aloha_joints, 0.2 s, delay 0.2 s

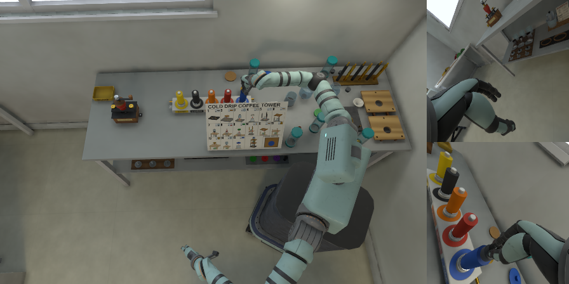R joints 56 67 -35 100 79 -108 104, 581 -363 181, 0 0 -100, 83 -56 0, 0, tips 13 32 104, 18 42 105, 3 42 105. L joints 9 89 -32 97 81 -24 18, 434 493 -3, -1 0 -100, -99 13 1, 51, tips 13 -8 105, 18 -71 106, 4 -71 105. Torso joints 207. Base. Camera 317 466 1419, 19 -35 -92, -88 -47 -1
[0.152, 1.552, -0.566, 1.702, 1.414, -0.411, 0.307, 0.63, 0.013, -0.008, 0.105, 0.018, -0.071, 0.106, 0.004, -0.071, 0.105, 0.977, 1.172, -0.608, 1.748, 1.380, -1.888, 1.821, 0.00, 0.013, 0.032, 0.104, 0.018, 0.042, 0.105, 0.003, 0.042, 0.105, 0.207, 0.000, 0.000, 0.000]

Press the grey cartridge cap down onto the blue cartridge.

[0.158, 1.549, -0.567, 1.700, 1.414, -0.418, 0.310, 0.63, 0.013, -0.008, 0.105, 0.018, -0.072, 0.106, 0.004, -0.071, 0.105, 0.955, 1.156, -0.616, 1.734, 1.344, -1.855, 1.808, 0.00, 0.016, 0.060, 0.091, 0.016, 0.024, 0.096, 0.004, 0.033, 0.100, 0.207, 0.000, 0.000, 0.000]
